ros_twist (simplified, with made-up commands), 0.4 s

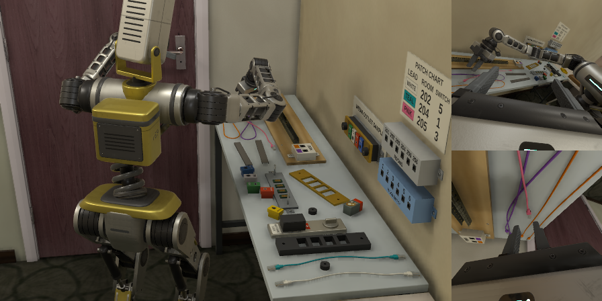R 656 -178 82, 39 36 -85, -79 60 -10, 27. L 477 84 297, -22 -96 -15, -97 19 18, 110. Base. Camera -1575 -705 939, 87 24 -42, 26 -97 0

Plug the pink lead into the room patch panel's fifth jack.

right_twist: {linear: {x: -0.002, y: 0.018, z: -0.011}, angular: {x: 0.12, y: 0.18, z: -0.03}}
right_gripper: {position: 0.027}
left_twist: {linear: {x: 0.000, y: 0.000, z: 0.000}, angular: {x: 0.00, y: 0.00, z: 0.00}}
left_gripper: {position: 0.110}
cmd_vel: {linear: {x: 0.000, y: 0.000}, angular: {z: 0.000}}
